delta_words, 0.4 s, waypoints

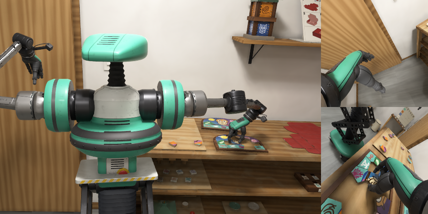R 434 656 1349, -4 100 1, -99 -4 -15, 27, tips 14 17 124, 14 73 126, 7 45 63, -10 43 56, -22 42 51. L -580 353 1312, 0 100 1, 16 1 -99, 96, tips 15 12 123, 21 -106 124, 4 -106 125, -13 -107 122, -28 -104 102. Base. Camera 681, 2 33 94, 100 -5 0

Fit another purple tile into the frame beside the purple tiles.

R left 12 up 33 ccw 1 open 23t501485500i501517500m500499507r500498506l500498505 L right 0 B500500500
